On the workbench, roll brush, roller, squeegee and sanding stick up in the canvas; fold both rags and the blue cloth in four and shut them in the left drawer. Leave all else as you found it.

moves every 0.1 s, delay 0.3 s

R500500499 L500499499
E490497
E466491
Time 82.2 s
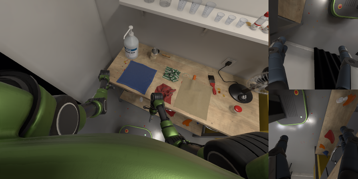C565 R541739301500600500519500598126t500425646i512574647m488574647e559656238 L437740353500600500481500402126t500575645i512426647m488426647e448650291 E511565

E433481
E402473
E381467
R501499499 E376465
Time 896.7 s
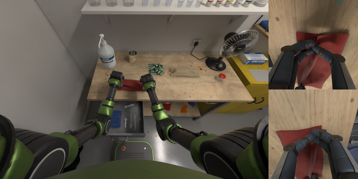C558 R525703379500600500497500400000t500496644i512504645m488504647e548652278 L470703387500600500500500600000t500506643i512493643m488497646e454649283 E500558

R500501497t500508493i500496496m500493494 L499501497t500496496i500499499m500501496
R500500495t500488500i500513501m500512499 L500501495t500517502i500483502m500482500
R500500495t500481502i500519502m500518500 L500500495t500525503i500477503m500475501
R500499495t500479503i500519502m500520501 L500499495t500526504i500479503m500474502
R500499495t500488502i500511501m500512501 L500499495t500519502i500489501m500485501
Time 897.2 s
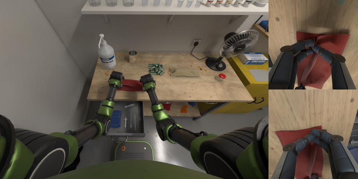C558 R525703379500600500497500400000t500495643i512505644m488504646e548652278 L470703386500600500500500600000t500506641i512492643m488495645e454650283 E500558

R500499495t500496500i500503500m500505500 L500500494t500512501m500494501
R500499495 L500500495i500499500m500499500
R500499495t500501500m500499500 L500500495
R500499495 L500500495t500501500
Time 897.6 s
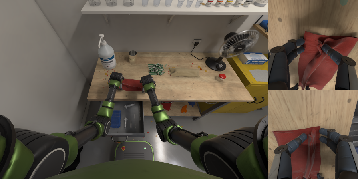C558 R525703377500600500497500400030t500476645i512523646m488523647e548652276 L470703385500600500500500600044t500532645i512471646m488471646e454650282 E500558

L500500495t500499500
L500500495t500497500
L500499495t500495500
L500499495t500495500
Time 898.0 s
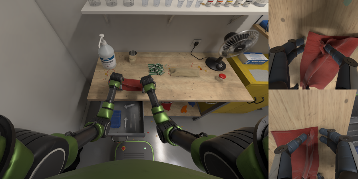C558 R525703376500600500497500400030t500476645i512523646m488523647e549653275 L470704383500600500500500600051t500538646i512470646m488470646e454651280 E500558

Lt500495499
L500500497t500496499
Lt500496500
L500499498
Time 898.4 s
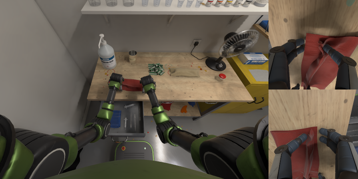C558 R525703375500600500497500400029t500476646i512523646m488523647e549653275 L470703382500600500500500600047t500534646i512470646m488470646e454651279 E500558

hold
hold
hold
R501497499 L500497499
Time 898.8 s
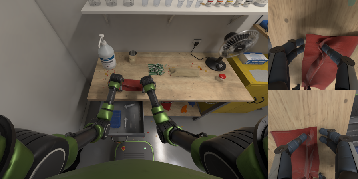C558 R525703376500600500497500400029t500476646i512523646m488523647e549653275 L470704381500600500500500600043t500530645i512470646m488470646e454652278 E500558

R501493499 L500493499t500501500
R500488499 L500487499
R500483499 L500482499
R500478499 L500478499t500501500
R500475499 L500476499
R500481499 L500482499
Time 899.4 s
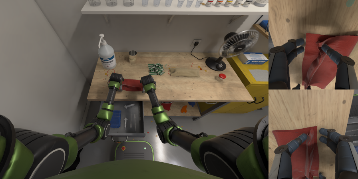C558 R525701375500600500497500400029t500476645i512523646m488523647e549653275 L470702381500600500500500600043t500530645i512470646m488470646e454652278 E500558

L500490499
hold
hold
hold
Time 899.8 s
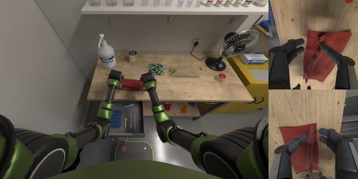C558 R525694376500600500497500400029t500476645i512523646m488523647e548652276 L470694381500600500500500600044t500531645i512470646m488470646e454651279 E500558

R499502500 L500501501t500499500m500501500
R499504502 L500503504t500491498i500507499m500507499
R498508504 L500506507t500497500i500503500m500503500
R498511505 L500509508t500492498i500506499m500506499
R498513504 L501512507t500482494i500514496m500515496
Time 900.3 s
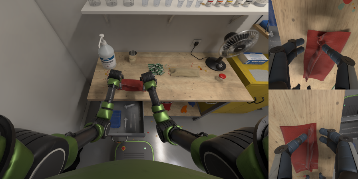C558 R525693376500600500497500400029t500476646i512523646m488523647e548652276 L470694381500600500500500600044t500531645i512470646m488470646e454651279 E500558

R498514503 L501513505t500502501i500500501m500500501
R499513502 L500513503
R499511501 L500511501m500492502
R500508500 L500509500
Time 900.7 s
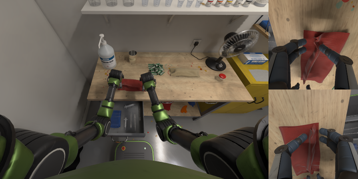C558 R525697377500600500497500400029t500476646i512523646m488523647e548652277 L470697384500600500500500600024t500520643i512478645m488479645e454650282 E500558

R500506499 L500506500
hold
L500501499
R500500499
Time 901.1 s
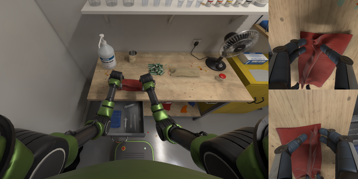C558 R524701378500600500497500400029t500476646i512523646m488523647e548652278 L470701385500600500500500600035t500527646i512475647m488474647e454650282 E500558

hold
hold
Rt500504500i500496500m500496500 Lt500496500i500505500m500504500
Rt500505500m500495500 Lt500495500m500505500
Rt500505500i500496500m500495500 Lt500495500i500506500m500505500
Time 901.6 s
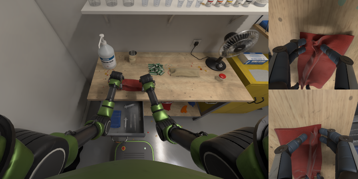C558 R524702378500600500497500400029t500476645i512523646m488523647e548652277 L470702385500600500500500600036t500527646i512474647m488474647e454650282 E500558

Rt500505500i500495500m500495500 Lt500495500i500506500m500505500
Rt500505500m500495500 Lt500495500i500506500m500505500
Rt500505500i500495500m500495500 Lt500495500i500506500m500505500
Rt500505500i500495500m500495500 Lt500495500i500506500m500505500
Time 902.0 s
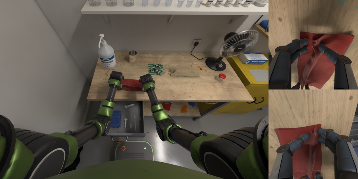C558 R524702378500600500497500400020t500481646i512519646m488518647e548652277 L470702385500600500500500600026t500522646i512480647m488479647e454650282 E500558

Rt500505500i500495500m500495500 Lt500495500i500506500m500505500
Rt500505500i500495500m500495500 Lt500495500i500506500m500505500
Rt500505500i500495500m500495500 Lt500495500i500506500m500505500
Rt500505500i500495500m500495500 Lt500495500i500506500m500505500
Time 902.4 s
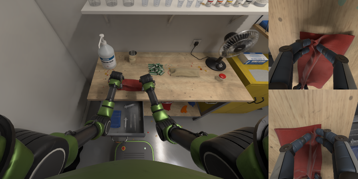C558 R524702378500600500497500400008t500487646i512513646m488512647e548652277 L470702385500600500500500600013t500516646i512487647m488484647e454650282 E500558

Rt500505500i500495500m500495500 Lt500495500i500506500m500505500
Rt500506500i500494500m500494500 Lt500495500i500506500m500505500
Rt500507499i500493499m500493499 Lt500494500i500506499m500505500
Rt500502499i500492499 Lt500493499m500506499
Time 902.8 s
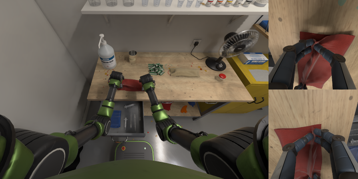C558 R524702378500600500497500400000t500492646i512509647m488507647e548652277 L470702385500600500500500600001t500510646i512493647m488490647e454650282 E500558

Rt500511495i500491496m500492496 Lt500498498m500507499
Rt500523487i500482491m500482491 Lt500496498i500505498m500506499
Rt500534478i500474485m500474485 Lt500483492i500514493m500512494
Rt500536475i500473483m500472483 Lt500471484i500522488m500519489
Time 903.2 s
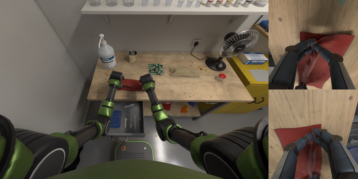C558 R524702378500600500497500400000t500492648i512507649m488505648e548652278 L470702385500600500500500600000t500509647i512494649m488492648e454650282 E500558

Ri500473484 Lt500464476i500529482m500526484
Rt500534476 Lm500524485
hold
hold
hold
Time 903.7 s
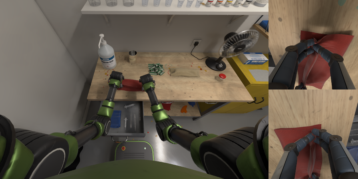C558 R524702378500600500497500400000t500494646i512505647m488505648e548652278 L470702385500600500500500600000t500507646i512495648m488497646e454650282 E500558

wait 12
R500497499 L500497499
R500494499 L499494499
R501489501 L499490501
R501486503 L498486502
R502482506 L499482504
R502481508 L500480505
R501485506 L500484504
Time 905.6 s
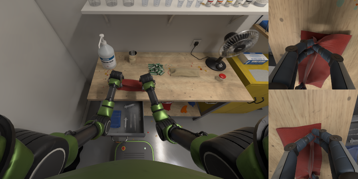C558 R524700379500600500497500400000t500494646i512505647m488505648e548652278 L470700386500600500500500600000t500507646i512495648m488497646e454650282 E500558

hold
hold
hold
hold
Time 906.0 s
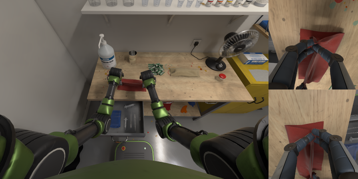C558 R525695381500600500497500400000t500494646i512505647m488505648e547650280 L470695387500600500500500600000t500507646i512495648m488497646e455649285 E500558

hold
Rt500530480i500478487m500476486 Lt500470480i500525485m500520488
Rt500511491i500494494m500493493 Lt500488491i500508493m500504495
Rt500488498i500513499m500513498 Lt500511499i500488498m500485500
Rt500480500i500518500m500518500 Lt500519500i500481499m500481501
Rt500477501i500521501m500522501 Lt500522501i500478500m500478502
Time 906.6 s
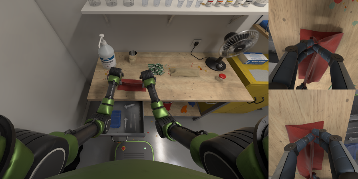C558 R525694381500600500497500400000t500494646i512505647m488505647e547650281 L470694387500600500500500600000t500507646i512495648m488496646e455649285 E500558

Rt500487501i500512501m500513501 Lt500512501i500487501m500487501
Rt500496500i500505500m500505500 Li500495500m500495500
R500499499
Rm500499500 Lt500499500i500501500m500501500
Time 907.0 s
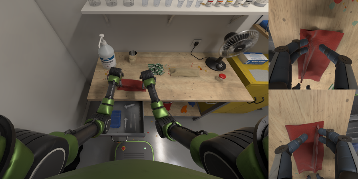C558 R525694381500600500497500400031t500475645i512523646m488523646e547650281 L470694387500600500500500600032t500525645i512476646m488477646e455649285 E500558

hold
L500499498
R500498498
R500497496 L500498496
R500496495 L500496495
R500495495 L500494494
R500493495 L500493495
R500491496 L501490496
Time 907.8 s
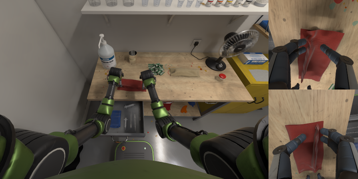C558 R525694381500600500497500400034t500473645i512525646m488525646e547650280 L470694387500600500500500600034t500526645i512475646m488475646e454649284 E500558

R500488497 L501488497
R500489498 L500489498
R500492499
hold
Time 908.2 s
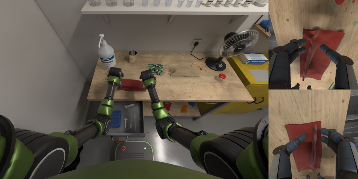C558 R525692379500600500497500400034t500473645i512525646m488525646e547651280 L470692386500600500500500600034t500526645i512475646m488475646e454649283 E500558

hold
hold
R498500503 L503499503
R495500508500499500500 L506499509500499500500
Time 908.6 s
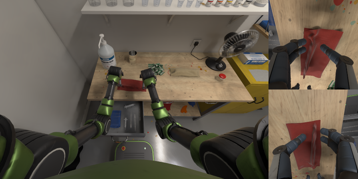C558 R525689379500600500497500400034t500473645i512525646m488525646e547651280 L470689385500600500500500600034t500526645i512475646m488475646e454649284 E500558

R491502514 L510501515499498500500
R488504519499498500500 L512504519499497500500
R487506521499497500500 L514506521499496500500
R487509520499497500500 L514509520500496500500
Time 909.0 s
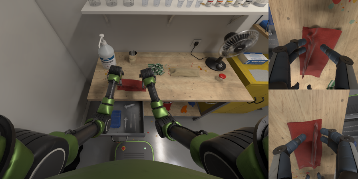C558 R523689381500600500497500400034t500473645i512525646m488525646e547650281 L471689388500600500499500600034t500526645i512475646m488475646e455649285 E500558

R488513517500497500500 L513513517500497500500
R489516514 L511517514500498499500
R492518509 L508518510
R495518506 L506517506500499500500
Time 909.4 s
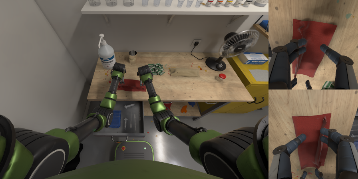C558 R519692388501600498501498400034t500473645i512525646m488525646e544646288 L475692395500600499495501600034t500526645i512475646m488475646e458644292 E500558

R497515503 L504514503
R498511501500500501500 L503511501
L501506500
hold
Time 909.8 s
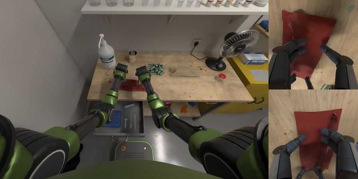C558 R516699392501600498502498400034t500473645i512525646m488525646e542644292 L478699398500600498493502600034t500526645i512475646m488475646e460641297 E500558

R500500499
hold
hold
R500501499 L500502499
R500504499 L500504499
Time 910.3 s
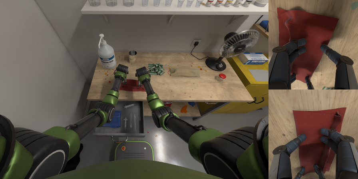C558 R516701392500600498502498400034t500473645i512525646m488525646e542643293 L479701399500600498493502600034t500526645i512475646m488475646e460640298 E500558

R500505499 L500505499
R500504499m500499500 L500504499
R500503499t500505499i500496499m500496499
Rt500509497i500493498m500493498 L500502498
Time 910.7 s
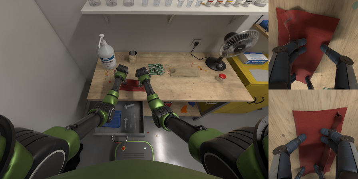C558 R516702392500600498502498400034t500473645i512525646m488525646e542643293 L479702399500600498493502600034t500526645i512475646m488475646e460640298 E500558

Rt500510497i500492498m500492498
Rt500505499i500495499m500495499
Rt500493503i500505502m500506502
hold
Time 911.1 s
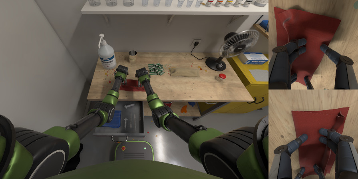C558 R516703392500600498502498400024t500480643i512521645m488520645e542643293 L479703399500600498493502600034t500526645i512475646m488475646e460640298 E500558

hold
hold
hold
Rt500499500
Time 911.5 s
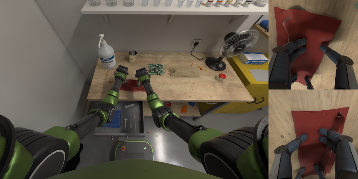C558 R516703392500600498502498400030t500476645i512523646m488523647e542643293 L479703399500600498493502600034t500526645i512475646m488475646e460640298 E500558

hold
R501500499 L500500499
R501501498
R500501495500501500500 L500500495500501500500
R500500491500503500500 L500500491500503500500
R500500486i500501500 L500500484500503500500t500500501
R500500481500503500500m500501500 L500500479500503500500
R500500478500503499500 L500500476500503500500
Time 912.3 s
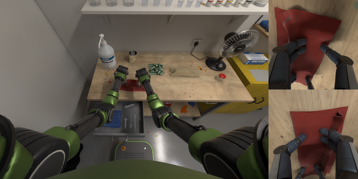C558 R516704392500600498501498400033t500474645i512524647m488524647e542643293 L479704398500600499494501600034t500526645i512475646m488475646e460641297 E500558

R501500477500503499500 L500501474t500499500
R501500478 L500501474499502500500
R501500479500502500500 L500501475499502500500
R500500479 L500501475499502500500
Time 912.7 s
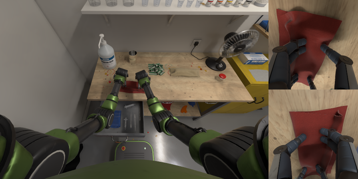C558 R516704386500600499497499400033t500474646i512525647m488525647e543646288 L479703392500600499497501600035t500527646i512475646m488475646e459645291 E500558

R500500478500502500500 L500501475
R500500478 L500501474500502500500
R500500478m500501500 L500501474
R500500478499501500500 L500501474
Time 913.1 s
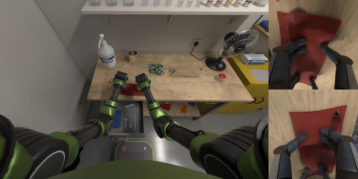C558 R516704379500600499495499400033t500474646i512525647m488525647e544650281 L479703384500600499500501600034t500526646i512475646m488475646e457649284 E500558

R500500478499502500500 L500501475499501500500t500499499
R501501478 L500501475
R500500479 L500501476499502500500
R500500481500501500500 L500500477
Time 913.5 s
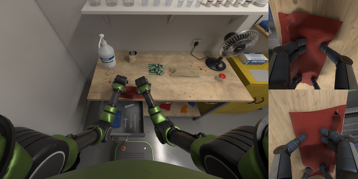C558 R516704371500600499494499400033t500474646i512525647m488525646e546652275 L479703375500600499501501600034t500526646i512475646m488475646e456653276 E500558

R500500483 L500500480
R501501486 L500500484
R501500490 L500500489
R500501494 L500500493t500500501
